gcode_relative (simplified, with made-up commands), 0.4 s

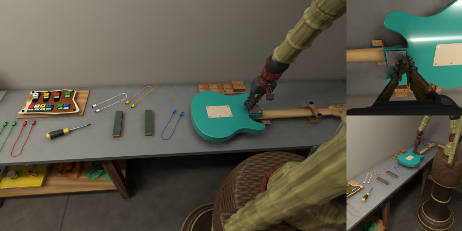R 532 -100 106, 10 0 -100, 0 100 0, 8. Base. Camera -89 362 832, 62 -7 -78, -7 -100 3

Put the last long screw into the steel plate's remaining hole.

G91 G1 X2.8 Y4.9 Z-0.1 A-0.1 B4.2 C-32.7 S0.0
